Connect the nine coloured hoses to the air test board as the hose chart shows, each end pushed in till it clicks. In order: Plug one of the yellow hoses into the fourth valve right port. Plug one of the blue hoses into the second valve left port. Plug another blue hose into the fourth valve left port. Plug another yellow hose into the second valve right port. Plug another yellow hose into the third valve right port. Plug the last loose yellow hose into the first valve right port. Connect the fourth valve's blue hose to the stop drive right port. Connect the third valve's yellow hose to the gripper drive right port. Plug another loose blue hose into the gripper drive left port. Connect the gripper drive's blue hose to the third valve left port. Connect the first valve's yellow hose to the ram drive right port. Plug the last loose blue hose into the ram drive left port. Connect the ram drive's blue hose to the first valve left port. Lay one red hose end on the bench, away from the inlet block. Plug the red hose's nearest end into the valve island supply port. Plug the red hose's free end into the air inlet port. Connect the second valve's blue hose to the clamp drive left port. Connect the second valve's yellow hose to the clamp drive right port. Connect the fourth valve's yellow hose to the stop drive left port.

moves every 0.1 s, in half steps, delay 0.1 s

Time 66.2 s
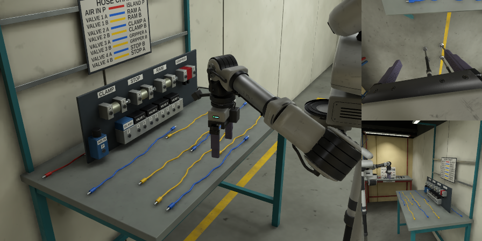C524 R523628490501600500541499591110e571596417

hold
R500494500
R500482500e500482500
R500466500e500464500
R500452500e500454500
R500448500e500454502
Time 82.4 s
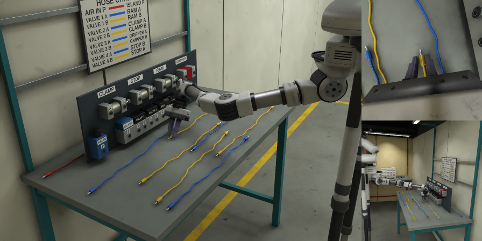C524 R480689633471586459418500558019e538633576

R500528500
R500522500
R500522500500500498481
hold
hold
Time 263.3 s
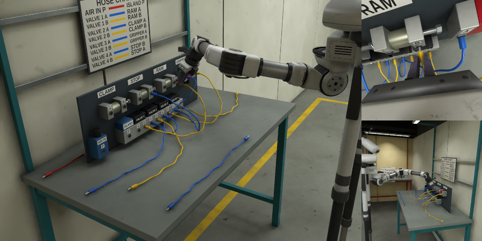C524 R491643684458586529557500582012e542591580

R478500513
R475500517
R475500517e500502518
Re501496513
hold
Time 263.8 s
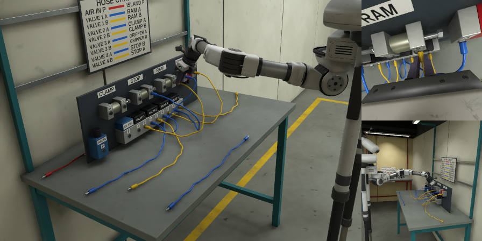C524 R489642685459587528557500582012e542592583

R488502507
R493502503
R498500501
R500500498
hold
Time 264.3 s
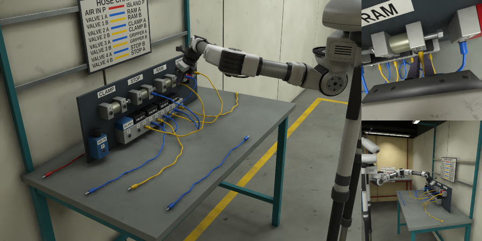C524 R489642685458586529557500582012e542591582

hold
hold
hold
R502500499500500500514
hold
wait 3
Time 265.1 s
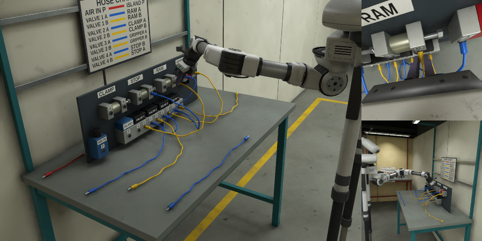C524 R489643685457586529557500582026e542591581

hold
R505492497500502500500
R515478489500506500500
R530470476500516500500
R548468462500526500500
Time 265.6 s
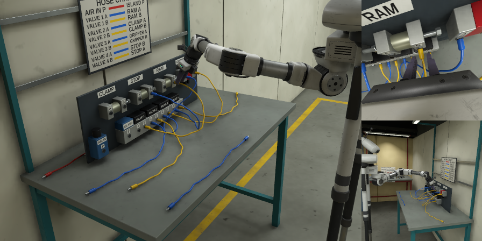C524 R492639683459586532561500579026e542590577

R561480449500534500500e511488416
R569494444500536500500e515496411
R569508442500538498500e515514411
R569520442499538498500e516524413
R567526442500538498500e519528418
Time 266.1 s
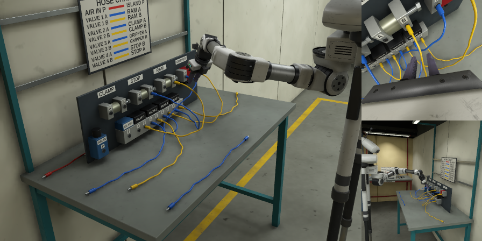C524 R509638668471586543583501556026e546591554

R567532444500538498500e522532423
R565534443500538500500
R564538445498538500500
R562542445498538500500
R562544445499538498500e531542437
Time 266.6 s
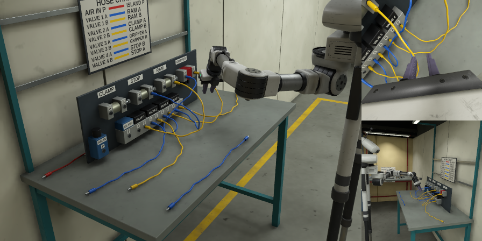C524 R526648653487586549597501524026e552601535

R562546445500538498500e534540442
R560546446498538500500
R558546448498538500500
R558550448498538500500
R558552448500538498500
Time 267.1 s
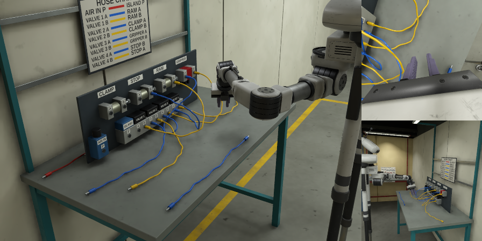C524 R542660639504586550600501490026e562612521

R558552448500538500500e540538460
R555552449498538500500
R553556449498538500500
R550556452498536500500
R545552459500532500500
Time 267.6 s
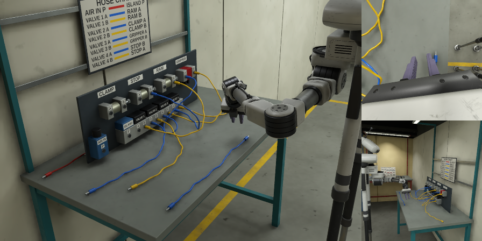C524 R556675625521586546590500457026e572623512

R534544469500524500500
R523538479498516500500e512512491
R513526487498510500500e502502499
hold
R500502498
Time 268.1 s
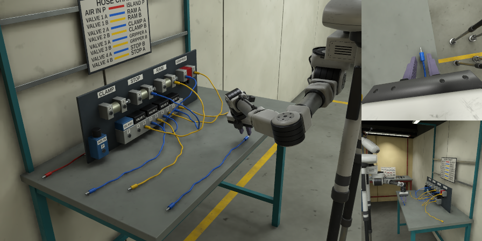C524 R562683620528586542584500445026e575626510

hold
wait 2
R500510502500502500500
R501520504
R501528504500502500500
R501530502500502500500
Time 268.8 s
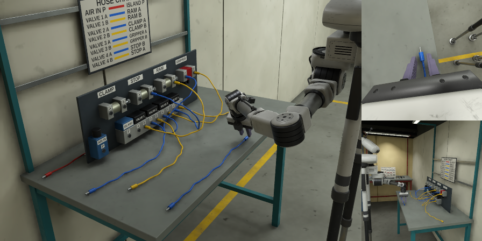C524 R562686621528587542583500444026e575628511

R501526502
R500518500
R500510500
hold
hold
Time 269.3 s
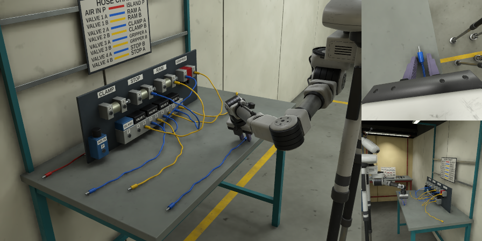C524 R562691621528587541583500444026e575630511

R500502500500500500474
hold
hold
hold
hold
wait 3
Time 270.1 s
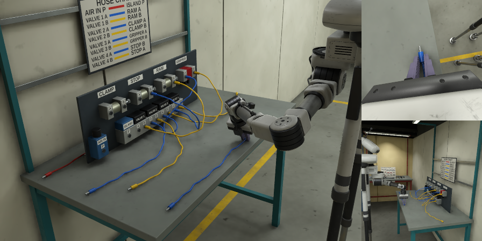C524 R562691621529587541583500443012e575630511

hold
hold
R488486507500496500500
R476470515500490500500
R464454520500478500500e484474507
R455444524500468500500
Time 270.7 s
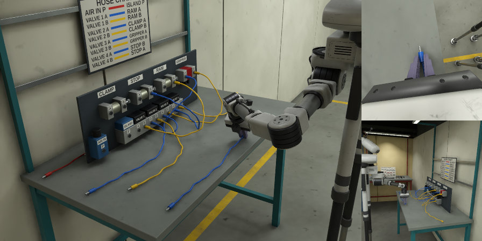C524 R558685623525587543587500450012e573627513

R450438527500464500500
R448440531500462500500
R445442532502462500500
R444442530502462500500e478462515
R444444530500462500500
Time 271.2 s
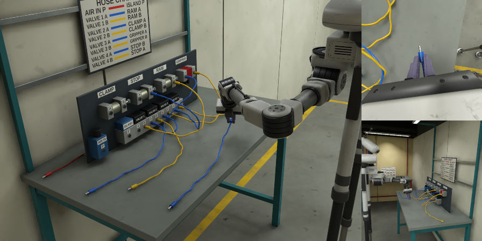C524 R544669631509586549598500482012e567619516

R441446531500462500500
R439450533500462500500
R438452535500462500500e469458534
R438454535500462502500e471452534
R436454534500462502500e470456540
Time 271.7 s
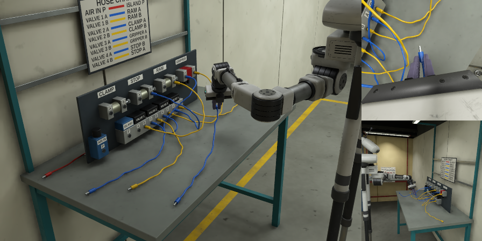C524 R528656640492587549599500517012e559608524

R432458535500462500500e472460541
R430460537502462500500
R432468537500462500500
R430468537500462502500
R430474537500462502500e474464560
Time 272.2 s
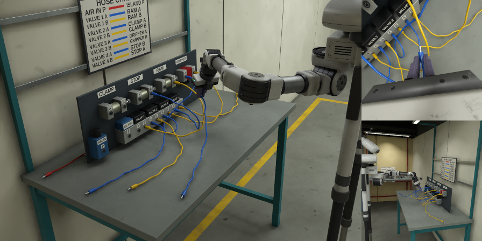C524 R510645650475587543587500550012e551599538

R429480539500462500500e475468564
R427484540500462500500e476472566
R427490540500462502500
R430496537500464502500
R436500534500468502500
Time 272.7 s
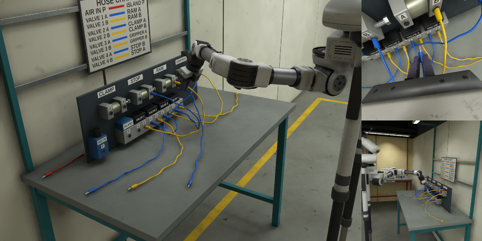C524 R491642660462587533565500576012e545593556

R450504527500480500500
R464506520500490500500e491502539
R481506512e498496518
Re498500508
hold
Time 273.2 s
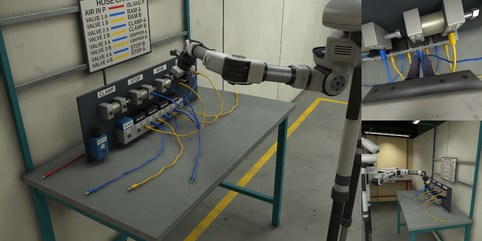C524 R483642665459587529557500582012e543593565

R500500498
hold
hold
hold
hold
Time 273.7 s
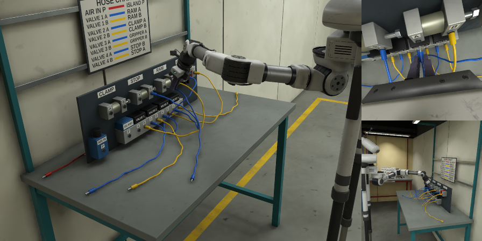C524 R483642665459587529557500582012e543593565

R495500503
R490500508
R488500509
R488500509
R490500508
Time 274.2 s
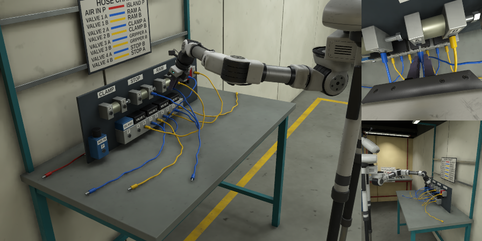C524 R480642666459587529557500582012e542594567

R492500506
R495500505
R497500503
hold
hold
R489500510
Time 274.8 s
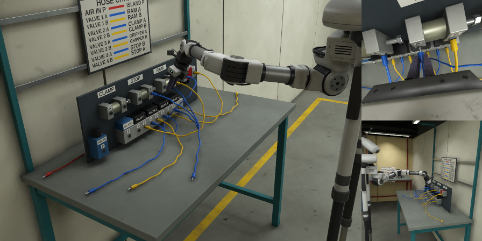C524 R479642667459587528557500582012e542595568

R480500514
R477502517
R477502517
R480502516
hold
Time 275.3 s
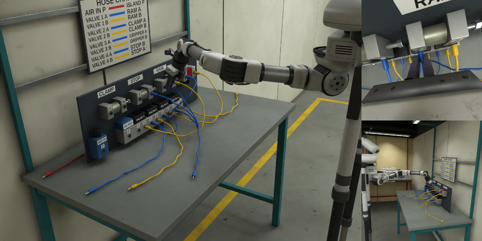C524 R477642669461588527557500582012e541596572

R490500508e503492497
R495500503e502492492
R498500501503500505500
R502500500
hold
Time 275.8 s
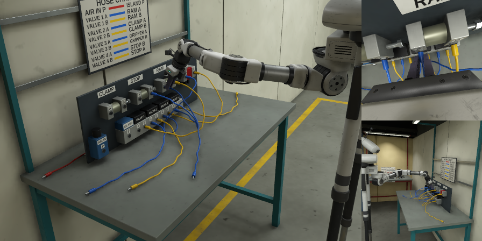C524 R477643669459587528557500582012e541594571

hold
R502500500500500500514
hold
hold
hold
R500498498
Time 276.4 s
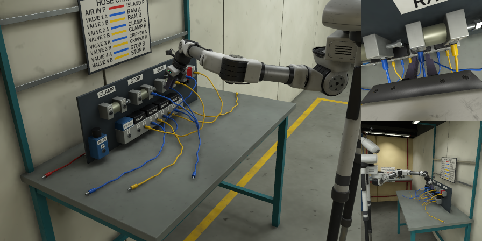C524 R477643669459587528557500582026e541594571

hold
R500496498
R508482492500496500500
R517466479500488500500
R528452459500476500500
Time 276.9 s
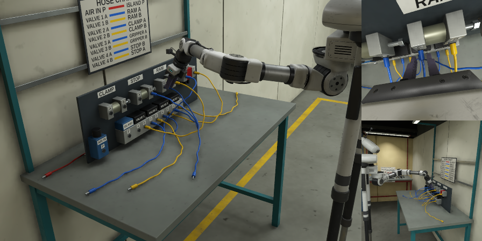C524 R479639667458587527553500585026e542592569

R534450442500466500500e520450459
R536460426500462500500e524448452
R534476418500460500500e527456445
R529492410500460500500e520488443
R524506407498460500500e513512444
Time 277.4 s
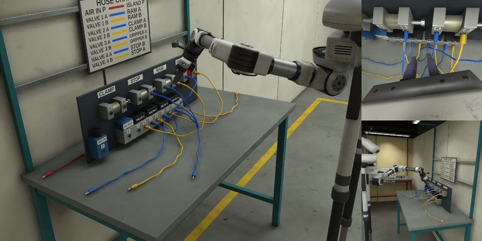C524 R488630648451586512523500597026e548582555

R520516406500460498500e515512446
R520524408500460498500e520502449
R519528410500460500500e521498454
R517532411498460500500e520500458
R515536411498460500500e520502459
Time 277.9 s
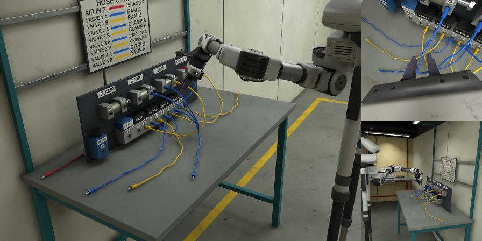C524 R493636623450586493486500599026e553584542

R512540413500460500500e519506461
R512542414500460498500e517510465
R511544416500460498500e516512467
R511544418500462500500e516514469
R511546418500462500500e516516469
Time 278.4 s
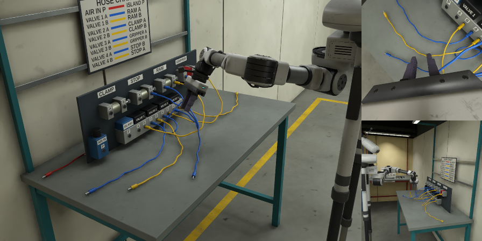C524 R496648601456587476452500588026e558586532

R511548418498460500500e516516469
R509550420500460500500e512522476
R508552422500460500500e512524476
R508552422500460500500e512526476
R510552422500462500500e514520477
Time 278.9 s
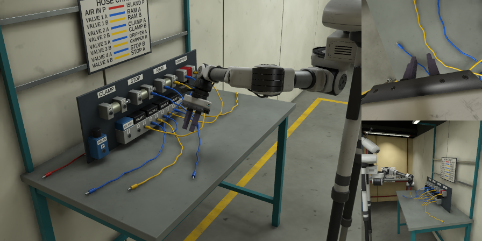C524 R499661580467586462424500565026e562592525

R510554422500462498500e512512482
R510556424500462498500e510516486
R507556426500460500500
R506554432500464500500
R506550440500468500500
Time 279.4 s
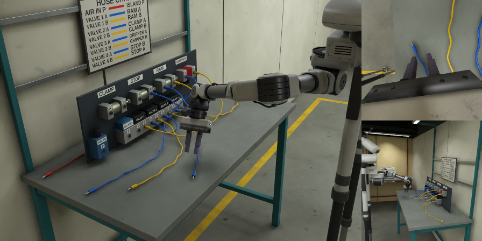C524 R501676560483587453406500535026e565598519

R505540452500476500500
R503530468500484500500
R502516482
R501506494
hold
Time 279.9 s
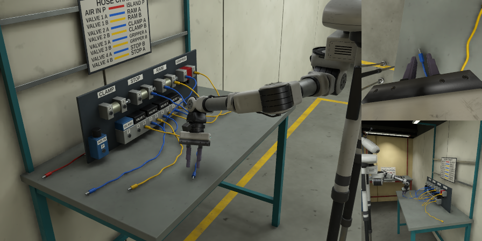C524 R502682552489587451402500522026e566603517

hold
hold
R502510500500498500500e497496503
R504520499500496500500e495506505
R504528499498494500500e495514503
R504530499500496500500
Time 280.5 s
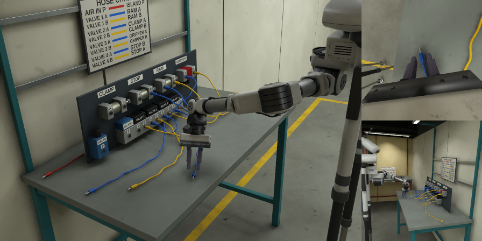C524 R502686552490586451402500520026e565604518

R502526500
R502520500
hold
hold
R500502500500500500474
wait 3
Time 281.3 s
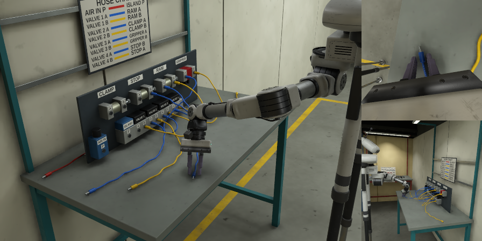C524 R503690552491586451402500519026e565607518

hold
hold
R498502500
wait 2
R491488510500506500500
R483474521500514500500
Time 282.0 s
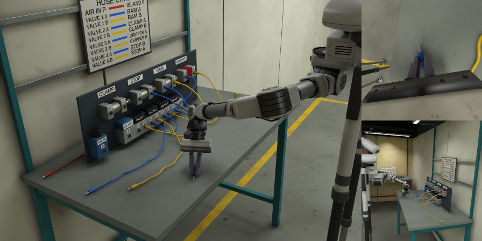C524 R503690552491587451402500519012e565606518

R476464531500526500500
R473464535500534500500e493470511
R470464538500538502500
R468468542500540500500
R467470544500540500500
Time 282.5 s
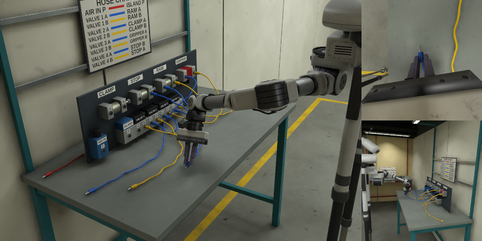C524 R496681561477586455411500545012e563600521

R465472543500540500500
R465476545500540500500e493482511
R465478545500540500500e493486511
R464480547500540500500e493488511
R464484547502540500500e493492511
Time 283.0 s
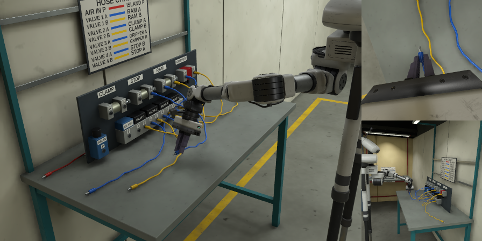C524 R486674573463586466433501574012e561597524

R462484549502540500500
R464486549500540500500
R464488549500540500500
R464492549500540502500
R464494549501540502500e488502516
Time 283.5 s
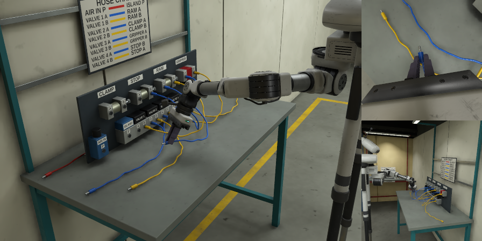C524 R477670585454587482464500593012e558597528

R463494551502540500500
R464494549500540500500
R465498551500540500500
R465500551500540500500
R466504549500540500500e485514521
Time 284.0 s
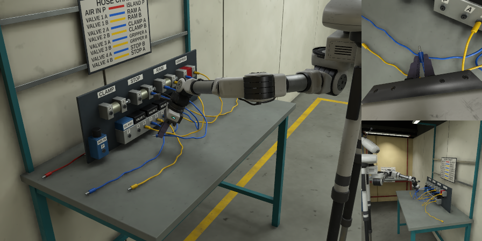C524 R467669599450587500500500600012e554600533

R466506549500540500500
R468506550500540500500
R469510552502540500500
R469514552501540502500
R472520549500538502500
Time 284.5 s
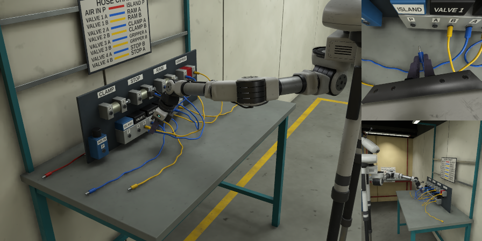C524 R458671612453587518536500593012e549607540

R475522545500536500500
R481524539500526500500
R485524527500514500500e489516528
R492514517
hold
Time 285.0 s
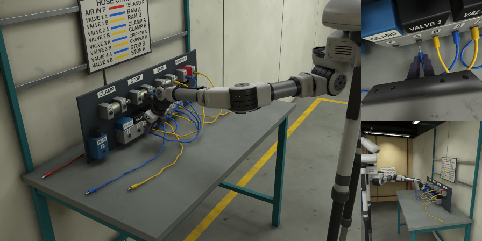C524 R453677622459587529557500582012e546613548

hold
hold
hold
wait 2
R496500501
R491500502
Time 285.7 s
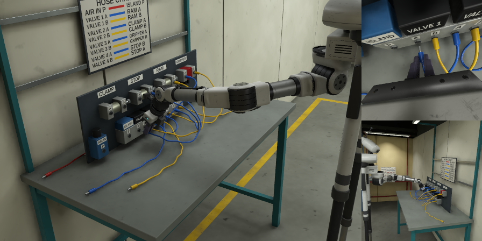C524 R452677623459586529557500582012e545613548

R490500506
R490500508
R490500506
R493500504
R495498503
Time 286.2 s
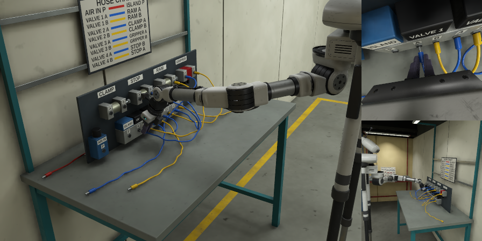C524 R450677624459587529557500582012e544614551

hold
R498498501
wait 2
R488500507
R480500514
R475500517
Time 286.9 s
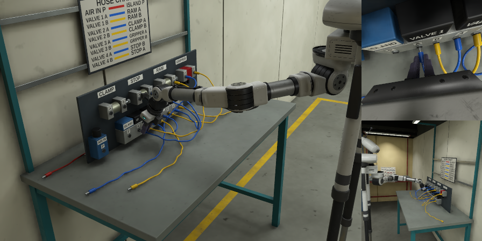C524 R449677625460587529557500582012e544614554

R475500517
hold
hold
R488500505
R493500503
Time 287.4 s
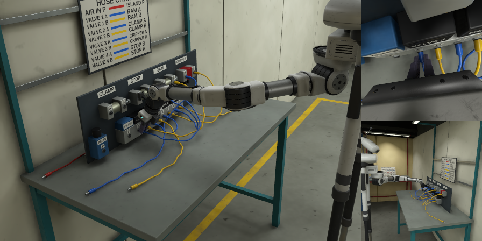C524 R447677626461588528557499582012e543615557

R498500500
R500498498
hold
hold
R502498500500500502514
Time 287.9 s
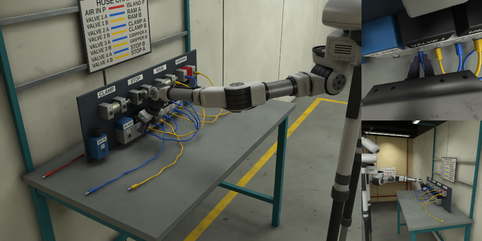C524 R447677626459587529557500582012e543615555

hold
hold
R500498498
hold
hold
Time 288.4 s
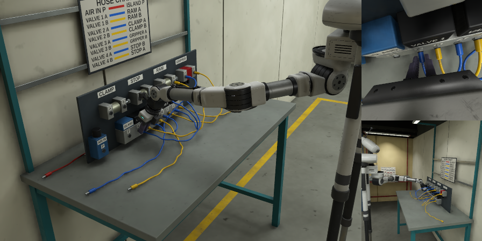C524 R447677626458586528557500582026e543615555

R502500500
R509488496500502500500
R519474488500506500500
R537464474500514500500
R554464463500524498500
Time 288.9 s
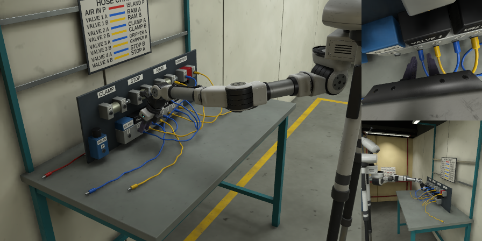C524 R450674624459586530559501580026e545613548

R569470452500530498500e538488417
R580482447500532500500
R583492446500532500500e551498413
R578500448500530498500
R568500456500526498500
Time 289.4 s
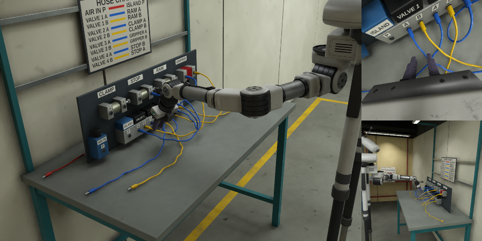C524 R469669611468586539578501562026e557612527

R555498466500522498500
R541496475500514500500
R527492482500508500500e520492478
R514492491
hold
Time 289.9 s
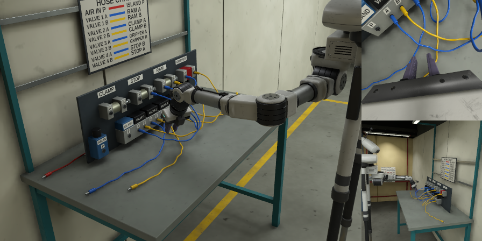C524 R481667604474586543586501551026e564612518

R500500500
hold
hold
hold
B500501500
B502503500
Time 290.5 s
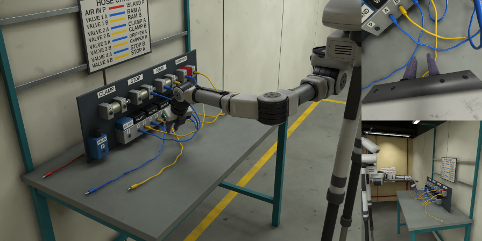C524 R481667604474587543586500551026e564612518

B504507500
B506512500
B507516500
B509519500
B511522500
